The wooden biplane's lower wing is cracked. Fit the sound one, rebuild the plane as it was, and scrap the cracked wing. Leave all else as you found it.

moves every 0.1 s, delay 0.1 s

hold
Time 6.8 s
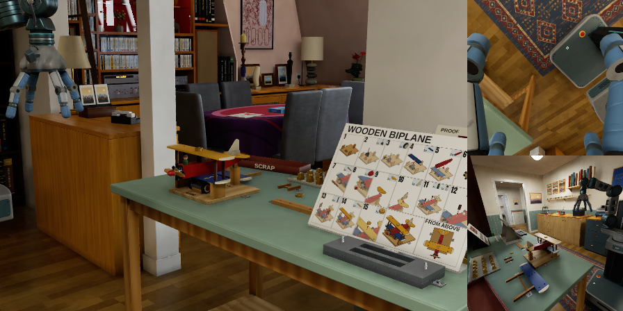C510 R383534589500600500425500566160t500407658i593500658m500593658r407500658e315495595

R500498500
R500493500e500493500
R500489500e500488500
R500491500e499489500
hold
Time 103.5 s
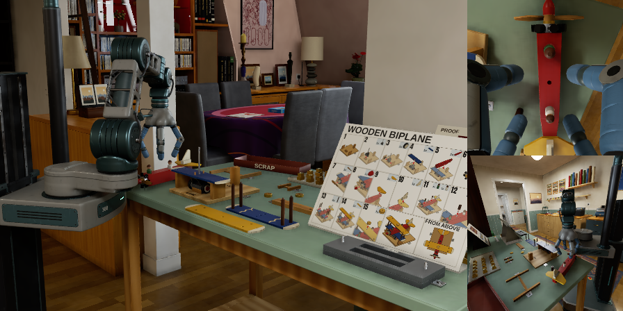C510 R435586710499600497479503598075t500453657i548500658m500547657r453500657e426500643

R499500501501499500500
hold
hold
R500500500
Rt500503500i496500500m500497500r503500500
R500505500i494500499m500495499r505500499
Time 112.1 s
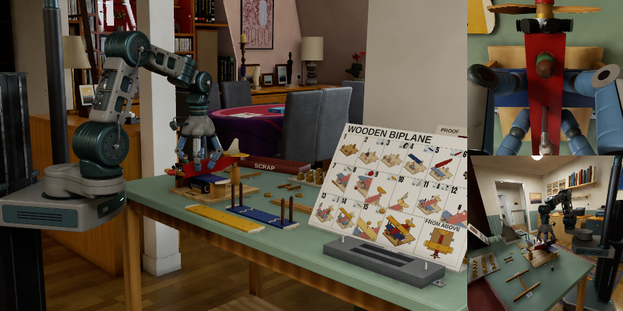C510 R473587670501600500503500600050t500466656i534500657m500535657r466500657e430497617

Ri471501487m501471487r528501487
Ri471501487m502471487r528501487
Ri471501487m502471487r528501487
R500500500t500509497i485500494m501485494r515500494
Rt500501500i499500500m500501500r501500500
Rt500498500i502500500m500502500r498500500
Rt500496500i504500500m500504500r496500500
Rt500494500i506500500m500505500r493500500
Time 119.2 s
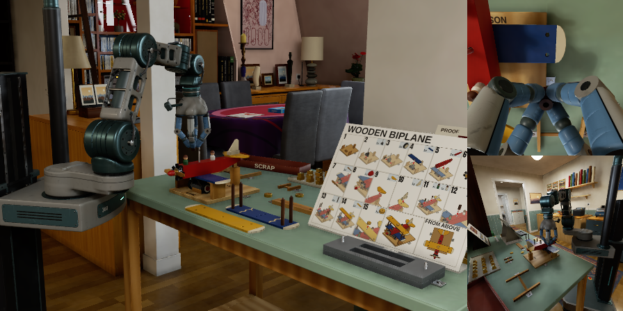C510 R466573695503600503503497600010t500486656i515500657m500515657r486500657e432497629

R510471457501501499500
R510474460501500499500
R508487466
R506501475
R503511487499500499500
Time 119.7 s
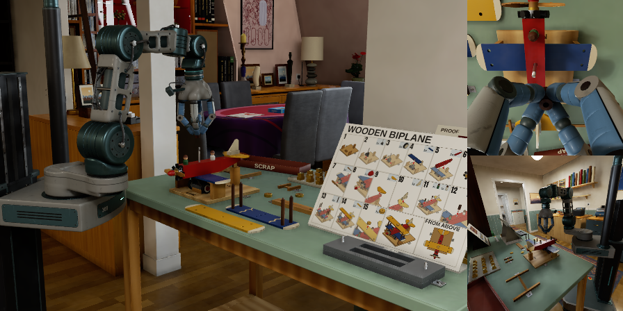C510 R471559673505600505503495600010t500486656i515500657m500515657r486500657e425493612

R501514495
R500510499
Rt500506498i488501494r512501494
hold
hold
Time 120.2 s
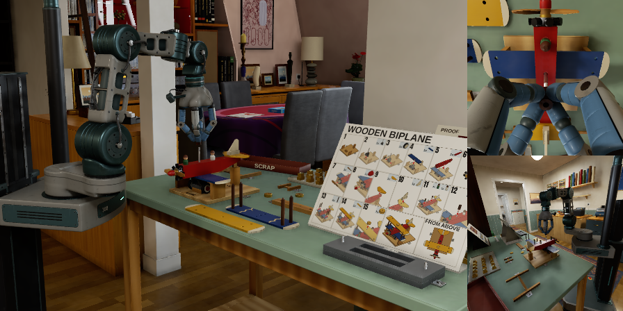C510 R472564670505600504503495600010t500486657i515500657m500515657r486500657e424493610

hold
R500501501
R500503501
R500505500
R500506500
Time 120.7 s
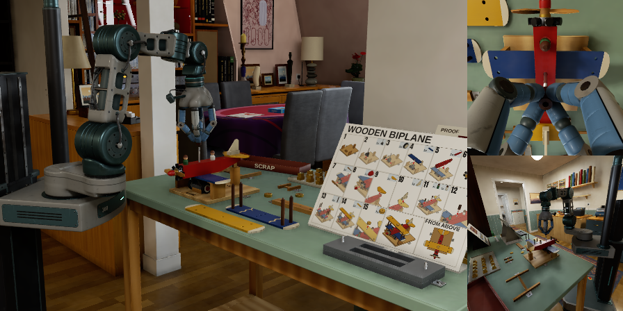C510 R472565670506600504503496600010t500486657i515500657m500515656r486500657e424493611

R500505500
R500505500
R499505499
R499506499
R499506499
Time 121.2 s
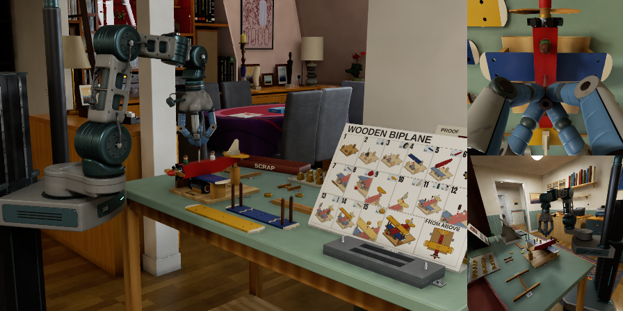C510 R472568670506600504503496600010t500486657i515500657m500515656r486500657e424493611

R499506500
R500505500
R500505500500500501500
R500506500
R500506500499500501500
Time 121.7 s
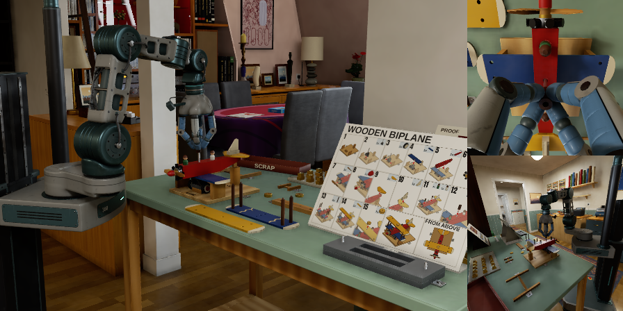C510 R472570670505600504503496600010t500486657i515500657m500515656r486500657e425493611

R500505501499500501500
R501505501499500502500
R501506500
R501506500499500501500
R500505501499500501500
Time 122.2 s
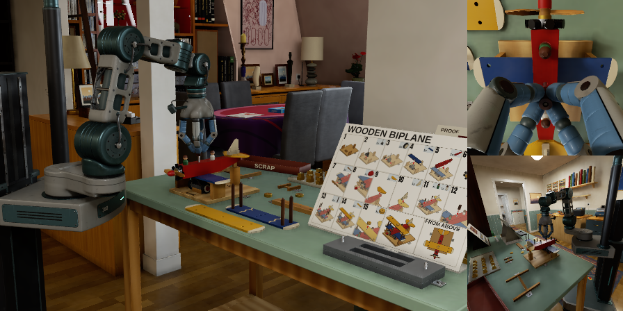C510 R472574670503600503503497600010t500486657i515500657m500515656r486500657e427494613

R500505501499500501500
R500506500499500501500
R500506500499500501500
R500505501499500501500
R501504501
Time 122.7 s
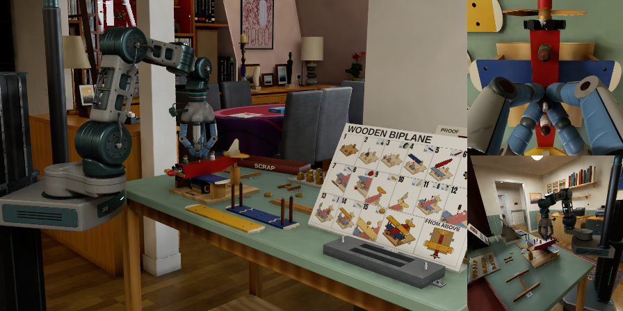C510 R473576670501600501503499600010t500486657i515500657m500515656r486500657e428494615

R500504500t500507496i488501494m501490495r512501493
R500504500
hold
hold
Rt500505497i491501495m500492496r509501495
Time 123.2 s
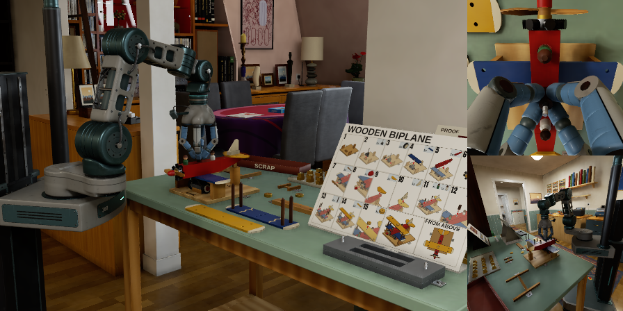C510 R473578670500600500503500600012t500485657i516500657m500516657r485500657e429495616

Rt500502499i497500499m500497499r503500499
Rt500499500i501500500m500501500r499500500
Rt500497500i503500500m500503500r497500500
Rt500495500i505500500m500505500r495500500
Rt500492500i508500500m500508500r491500500
Ri505500500m500506500r493500500
hold
R500499499m500501500
R500492499
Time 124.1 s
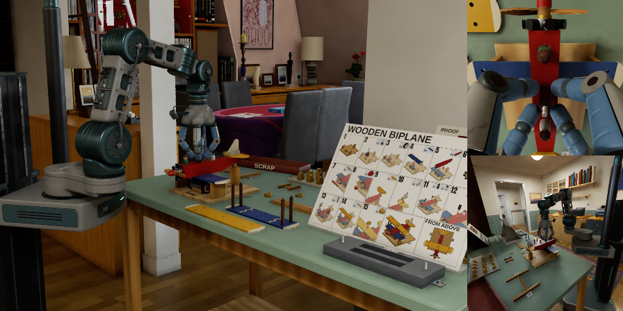C510 R473578670500600500503500600028t500476657i523500657m500523657r477500657e429495616

R500483500m500500501
R500468500
R502458498m500501500
R509461491t500502499i496500498m500496498r505500498
R517473482t500502500i499500500m500498500r501500500
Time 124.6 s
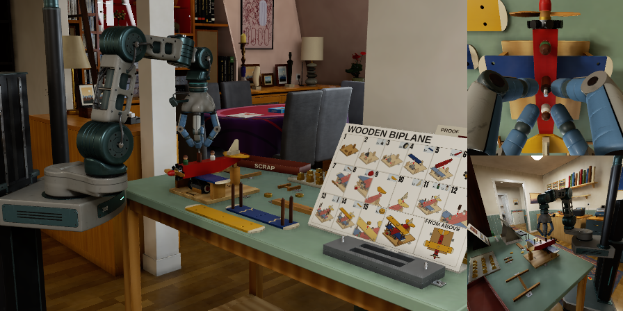C510 R473566670501600501503499600029t500476657i523500657m500524657r477500657e427493614

R526491472t500502500i497500499m500496499r503500499
R533506464t500504498i493500497m500492497r507500497
R536514461t500499501i502500501m500501501r498500501e512507492
R536516461t500501500i498500500m500498500r502500500
R535516461t500504499i495500498m500495498r505500498
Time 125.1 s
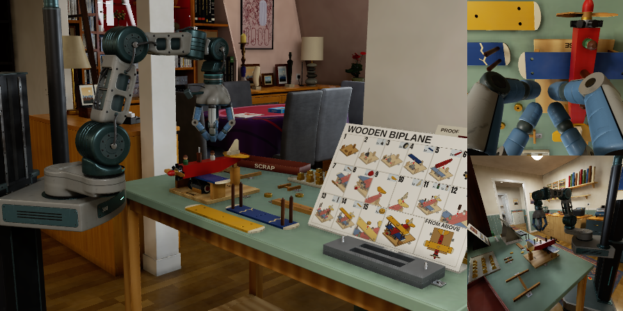C510 R487563655500600500503500600019t500480656i518500655m500517655r482500655e431494610

R535515462t500500501i502500501m500503501r498500501
R536515462499501500500t500498501i504500502
R535515461
R536516462
R536516462
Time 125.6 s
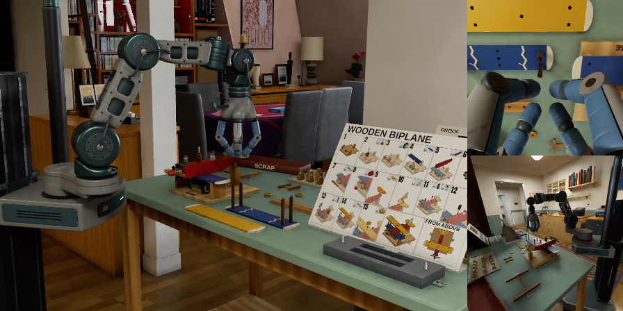C510 R506571635499600500504500600023t500478657i521500657m500521657r479500657e440499607

R536516462
R535515462
R535515462
R535515462
R535516463
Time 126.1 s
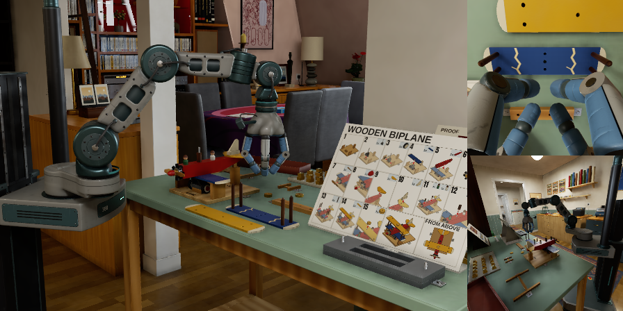C510 R525579615499600500504500600025t500478657i522500657m500522657r479500657e455506603

R533515466500501499500e528526490
R525511475
R517507484
R508502493
hold
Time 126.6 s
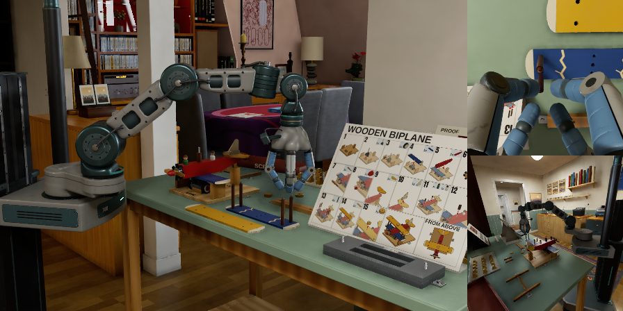C510 R539585600499600500504500600025t500478657i522500657m500522657r478500657e468518598

R500500500
hold
hold
hold
R500505500
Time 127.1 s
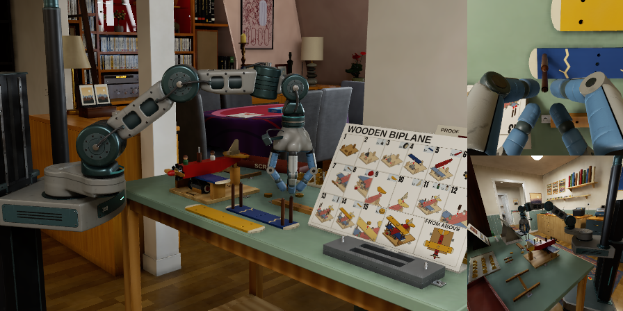C510 R540585599500600500504500600025t500478657i522500657m500522657r478500657e468518599

R500512500
R500522499
R500527499
R500524500
R500517501
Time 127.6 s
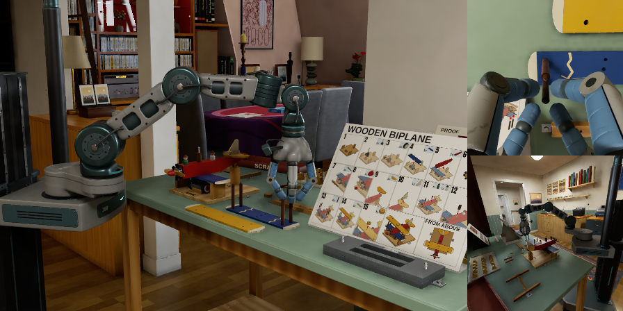C510 R540593599500600500505500600025t500478657i522500657m500522657r478500657e469520598

R500508500
R500504500
hold
hold
Rt500505500i495500500m500496500r504500500
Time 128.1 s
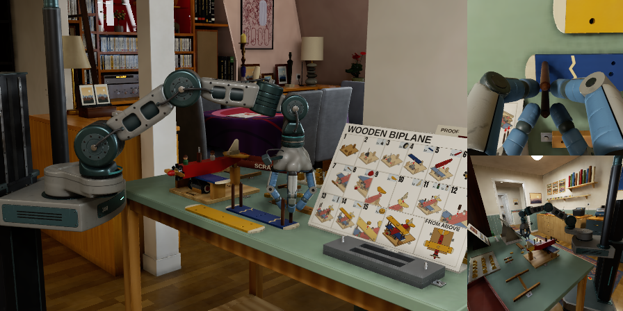C510 R540598599500600500505500600025t500478657i522500657m500522657r478500657e469521598

hold
Rt500505500i495500500m500496500
Rt500505500i495500500m500496500r504500500
Rt500505500i495500500m500496500r504500500
Rt500505500i495500500m500496500r504500500
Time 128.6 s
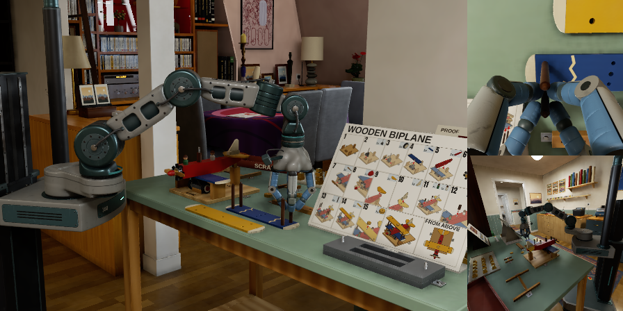C510 R540598599500600500505500600013t500485658i516500658m500517657r483500657e469521598

Rt500505500i495500500m500495500r504500500
Rt500505500i495500500m500495500r504500500
Rt500501499i498500499m500499499r501500500
Rt500504497i493500496m500494496r505500497
Rt500507495i489500493m500489493r510500494
Rt500509495i486500492m500487493r512500493
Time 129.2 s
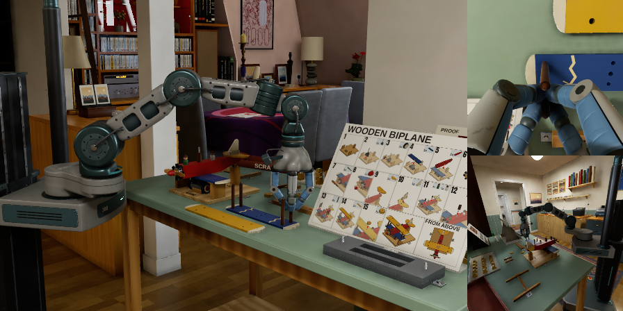C510 R540598599500600500505500600007t500488658i512500658m500514658r486500658e469521598

Ri487500493
Ri488500493
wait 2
R500493500
R500483500
R500469500
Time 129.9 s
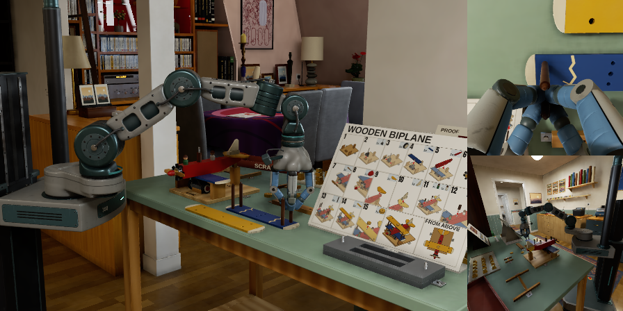C510 R540598599500600500505500600005t500489657i511500657m500513657r487500657e469521598

R499459501
R493456509
R485460518
R475472530
R469485537e472481508
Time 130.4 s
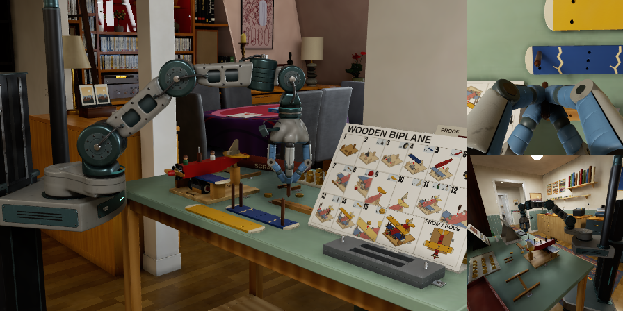C510 R537578603500600500505500600005t500489657i511500657m500513657r487500657e465513600

R466492540
R465493541
R465494542
R465494542
R465494541
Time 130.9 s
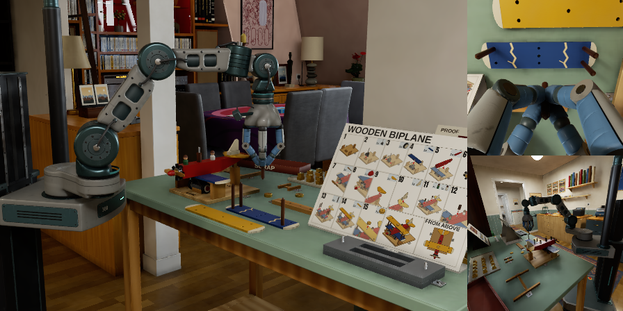C510 R520572623501600500504500600005t500489657i511500657m500513657r487500657e449503605

R465494542
R465494542
R466495541500501501500
R470499536
R475505530
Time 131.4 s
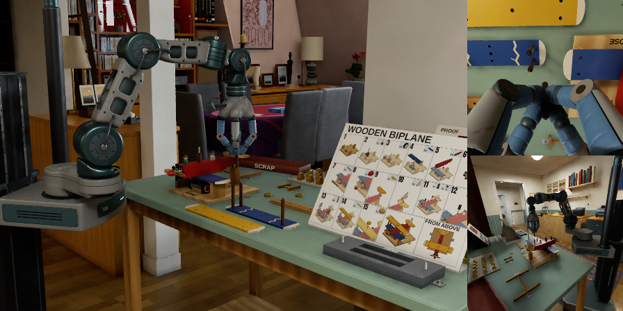C510 R501569644501600499505501600005t500489657i511500657m500513657r487500657e438497610

R483513521
R489519513
R495520506
R498517502
R499510501
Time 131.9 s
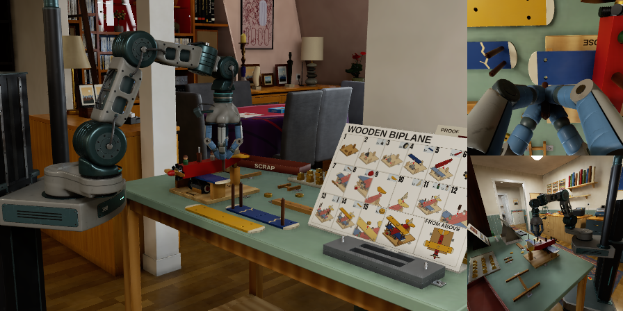C510 R492576655500600499506501600005t500489657i511500657m500513657r487500657e436497613

hold
R500500500
hold
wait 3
R500502499501500500500
R499504498502500499500
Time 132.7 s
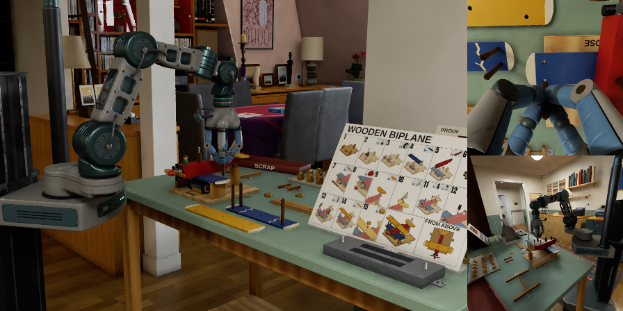C510 R492579655500600500505500600005t500489657i511500657m500513657r487500657e436497613

R499505498502500499500
R500505499
R501505500
R501505500
R500503500
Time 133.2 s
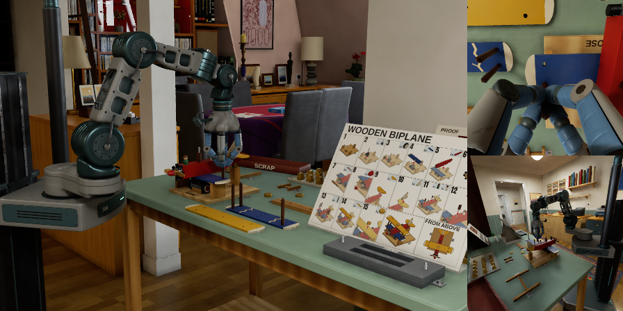C510 R492581654500600502505498600005t500489657i511500657m500513657r487500657e436497612

R499502500
R500502500
hold
R500500500
hold
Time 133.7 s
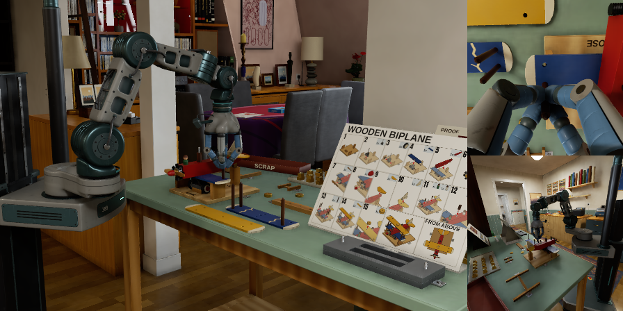C510 R492582654501600502505498600005t500489657i511500657m500513657r487500656e436497612

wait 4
Rt500506497i489500494m499489494
Rt500503499i495500498m500495498r505500498
Rt500499500i501500500m500501500r499500500
Rt500497500i503500500m500503500r497500500
Rt500496500i504500500m500505500r496500500
Rt500489500i511500500m500511500r489500500
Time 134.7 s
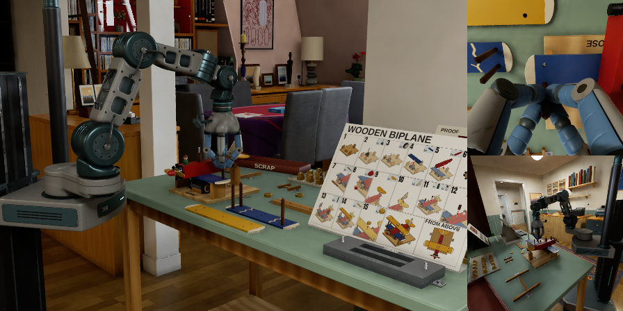C510 R492582654501600502505498600009t500487657i513500657m500515657r485500657e436497612

Rm500508500r491500500
Rr494500500
hold
R500494500
R500486500
